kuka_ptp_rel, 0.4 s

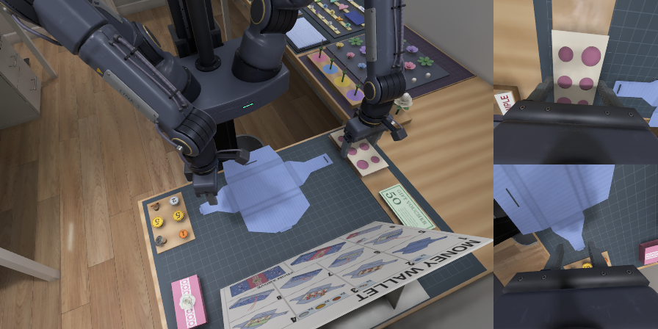R joints -3 38 9 109 -38 44 -31, 437 -139 84, 1 0 -100, 95 -32 0, 47. L joints 7 39 -11 106 -25 32 6, 440 302 26, 0 0 -100, 0 -100 0, 88. Torso joints 524. Base. Camera 799 -152 694, -54 16 -82, 38 92 -7

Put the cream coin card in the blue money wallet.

R: PTP_REL {A1 1.99, A2 -4.30, A3 -7.34, A4 -1.69, A5 7.00, A6 0.70, A7 18.09}
R: GRIP(39.9)
L: PTP_REL {A1 -0.02, A2 0.01, A3 0.01, A4 -0.02, A5 0.03, A6 0.05, A7 0.00}
L: GRIP(83.0)
